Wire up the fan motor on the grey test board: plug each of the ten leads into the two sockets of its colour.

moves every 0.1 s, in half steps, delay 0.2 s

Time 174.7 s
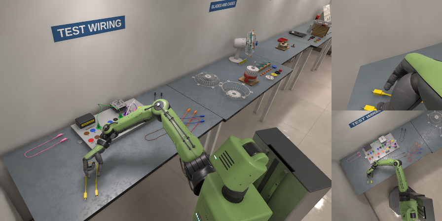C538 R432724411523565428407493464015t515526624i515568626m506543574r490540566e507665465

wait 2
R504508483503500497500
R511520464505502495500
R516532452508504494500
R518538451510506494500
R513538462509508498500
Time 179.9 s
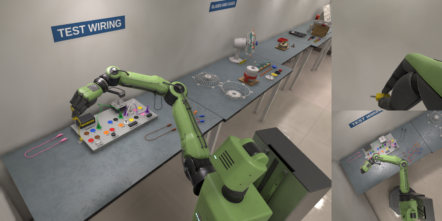C538 R423639416444570454484437424001t515534624i516555625m506545563r490543556e520638462

hold
hold
hold
hold
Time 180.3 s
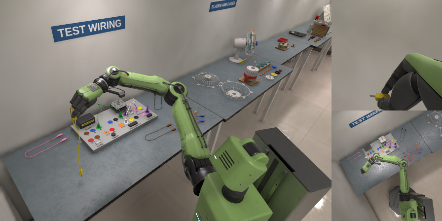C538 R423639416445570454484437424002t516533624i517555625m506545562r490543556e520638462

hold
hold
B499500500
B491500497
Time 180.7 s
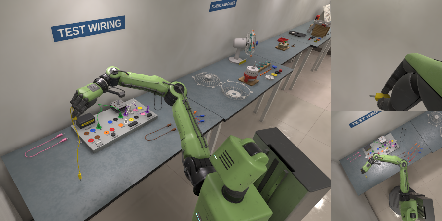C538 R423639416445570454484437424002t516533624i517555625m506545562r490543556e520638462

B478500492
B463500487
B452501483
B446501481
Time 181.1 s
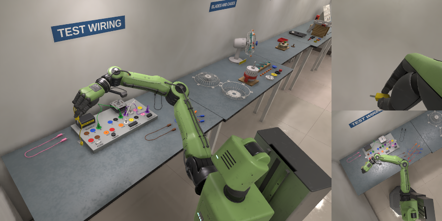C538 R426640418445570455483438424002t516533624i517555625m506545562r490543556e525638464

B446501483
B452501485
B463501488
B478500493
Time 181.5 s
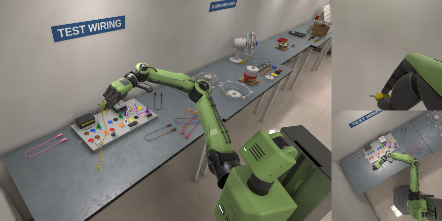C538 R453639433442569458480437425002t516533624i517555625m506545562r490543556e552638473

hold
hold
hold
hold
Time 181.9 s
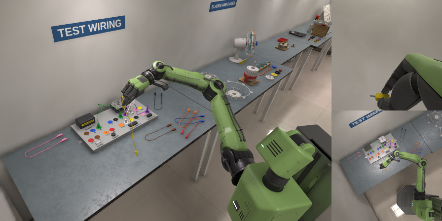C538 R466639439441569459478437425002t516533624i517555625m506545562r490543556e566638476

hold
hold
hold
hold
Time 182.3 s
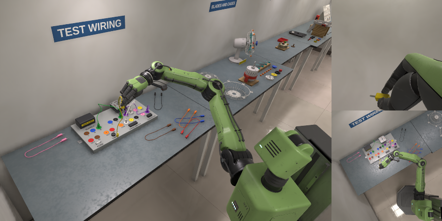C538 R465639439441570459478437425002t516533624i517555625m506545562r490543556e565638476

hold
hold
hold
hold
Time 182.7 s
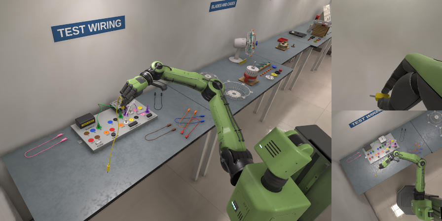C538 R465639438441570459478437425002t516533624i517555625m506545562r490543556e565638476

hold
hold
hold
hold
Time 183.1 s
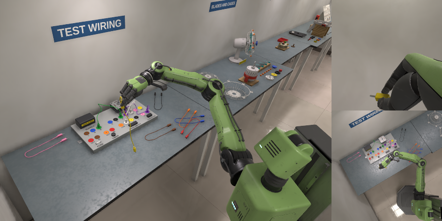C538 R465639438441570459478437425002t516533624i517555625m506545562r490543556e565638476

hold
hold
hold
hold
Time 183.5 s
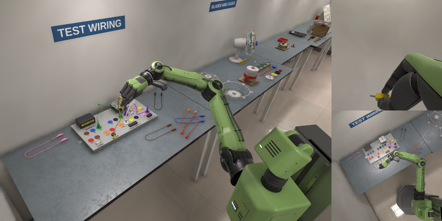C538 R465639438441570459478437425002t516533624i517555625m506545562r490543556e565638476

R509510496500492498500
R517526496503486495500
R518554509502480490500
R515580522501476488500
